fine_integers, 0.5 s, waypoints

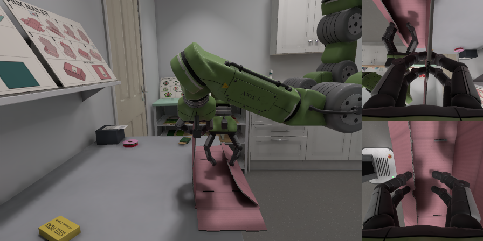R 524 17 918, 2 21 -98, 100 2 3, 40, tips 18 -29 147, 18 27 146, -18 27 146, -18 -37 147. L 599 88 1056, 0 -77 -64, 100 -1 1, 0, tips 18 17 143, 18 4 142, -18 3 141, -18 17 144. Base. Camera 587 725 1215, 9 -97 -22, -100 -8 -4
52387,1665,91844,-20984,-21457,-2502,3961,1832,-2870,14655,1842,2691,14639,-1842,2711,14621,-1842,-3697,14691,59913,8805,105571,17160,16851,-7832,0,1819,1721,14306,1842,407,14150,-1842,348,14073,-1842,1651,14415,0,0,0

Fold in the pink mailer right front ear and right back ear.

52801,1543,91880,-21017,-21399,-2425,4620,1832,-3170,14655,1842,3050,14694,-1842,3108,14674,-1842,-2546,14658,60133,8770,105489,17146,16859,-7868,0,1838,381,13738,1842,2417,12748,-1842,2374,12599,-1842,-1188,12974,10,-13,0
